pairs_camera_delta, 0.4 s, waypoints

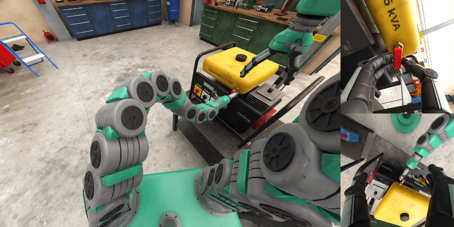R 353 -137 423, 0 62 79, -92 -30 24, 126, tips 0 -75 146, 12 74 147, -12 74 147. L 389 -115 692, 83 -44 35, 23 -30 -93, 11, tips 0 15 144, 12 -14 146, -12 -13 146. Camera 865, 0 -62 -79

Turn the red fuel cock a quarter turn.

R: position x=+0 y=+0 z=+0 | L: position x=-2 y=+1 z=+6 rotation rx=+15.0 ry=-7.9 rz=+6.3 grip=-11 thumb thumb_x=+0 thumb_y=-29 thumb_z=-17 index index_x=+0 index_y=+23 index_z=-11 middle middle_x=+0 middle_y=+23 middle_z=-11
